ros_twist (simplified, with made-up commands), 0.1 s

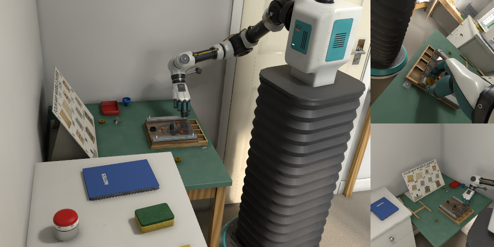R 322 -391 65, 0 0 -100, 22 98 0, 22, tips 15 28 125, 24 65 126, 6 64 126, -10 41 66, -21 39 59. Base. Camera 1178 1113 978, -44 -76 -49, -88 47 6

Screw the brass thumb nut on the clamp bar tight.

twist: {linear: {x: -0.002, y: -0.003, z: -0.004}, angular: {x: -0.04, y: -0.01, z: -1.77}}
gripper: {position: 0.005}
thumb: {thumb_x: 0.006, thumb_y: 0.070, thumb_z: -0.029}
index: {index_x: 0.000, index_y: -0.032, index_z: -0.010}
middle: {middle_x: 0.000, middle_y: -0.040, middle_z: -0.019}
ring: {ring_x: 0.000, ring_y: 0.000, ring_z: -0.010}
little: {little_x: 0.010, little_y: 0.000, little_z: -0.020}
cmd_vel: {linear: {x: 0.000, y: 0.000}, angular: {z: 0.00}}
